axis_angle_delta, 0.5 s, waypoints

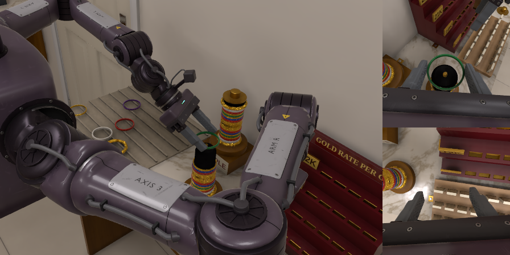R 474 -345 168, 19 20 -96, 21 -97 -16, 78. L 462 -145 208, 36 -68 -64, -88 -47 0, 64. Base. Camera -62 -659 797, 54 59 -61, 76 -65 5

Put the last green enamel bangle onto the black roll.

right position: 0.0 0.0 0.0; rotation: -0.65 0.04 -0.76 0.7
left position: 0.0 0.0 -2.5; rotation: 0.01 -0.25 0.97 0.8; gripper: 6.3
base: 0.0 0.0 0.0
